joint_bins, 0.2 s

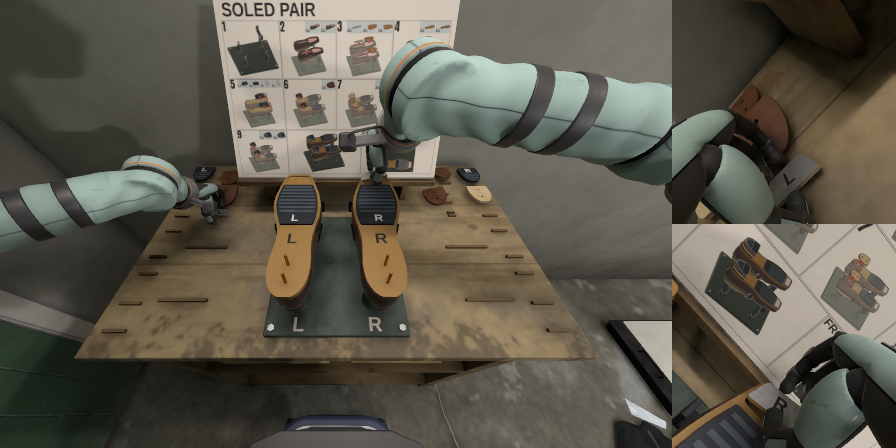R joints 110 55 -70 107 100 -101 105, 578 -67 155, -1 1 -100, 100 7 -1, 9, tips 15 24 91, 15 53 92, 5 38 54. L joints 82 79 -70 105 75 -64 76, 619 293 6, 1 0 -100, -100 -1 -1, 18, tips 14 -18 90, 14 -60 91, 5 -37 63. Torso joints 122. Base. Head 0 33. Camera 237 1 419, 64 0 -77, 0 -100 0

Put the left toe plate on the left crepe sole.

128 128 128 128 127 128 128 0 128 128 128 128 128 128 128 128 128 128 128 128 128 128 128 128 56 128 128 128 128 128 128 128 128 128 128 128 128 128 128 128
